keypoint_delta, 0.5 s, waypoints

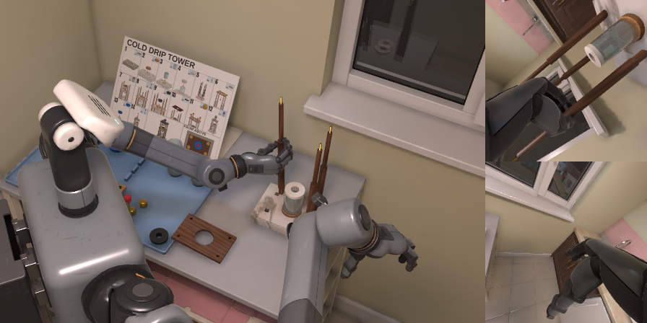R 285 1037 733, 0 100 0, 92 0 40, 96, tips 17 -13 122, 29 106 123, 6 107 125, -18 107 121. L 147 1291 1294, 48 0 88, -88 2 48, 13, tips 17 -31 123, 25 -61 125, 6 -60 125, -13 -55 121. Base. Camera 2315, 2 72 69, 100 -3 0

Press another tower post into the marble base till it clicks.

R500500500 L504516502509497495486501508t504462482i498524489m500514493r501506497 B500500500
